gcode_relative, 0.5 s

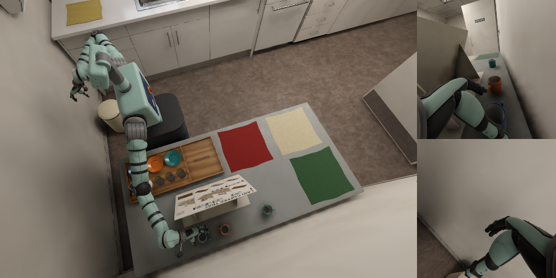R 399 -292 977, 0 1 -100, 100 0 0, 72, tips 13 -3 105, 18 81 105, 3 82 106. L -83 825 922, -30 51 -81, 91 41 -9, 81, tips 13 10 103, 17 -84 106, 3 -89 105. Base. Camera -167 765 2066, -13 -38 -92, -93 35 -2

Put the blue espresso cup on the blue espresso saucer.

T1 G91 G1 X0.0 Y0.0 Z0.0 A0.0 B0.0 C0.0 S72.1
T2 G91 G1 X-0.3 Y-0.8 Z-11.4
